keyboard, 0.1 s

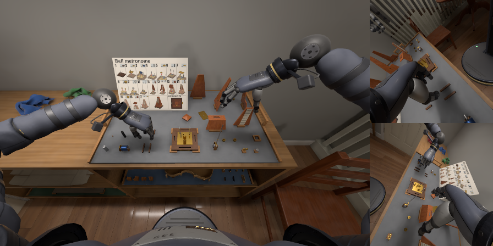R 200 325 349, 0 100 0, -97 0 25, 96, tips 15 -12 123, 21 106 124, 4 106 125, -13 107 122, -28 104 102. L -177 482 320, -1 100 0, -99 -1 13, 22, tips 15 -21 124, 15 -73 126, 6 -44 75, -10 -40 66, -22 -39 59. Base. Head 0 50. Camera 1411, 0 77 64, 100 0 0

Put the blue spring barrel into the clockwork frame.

L> a7 f1 s1 q6
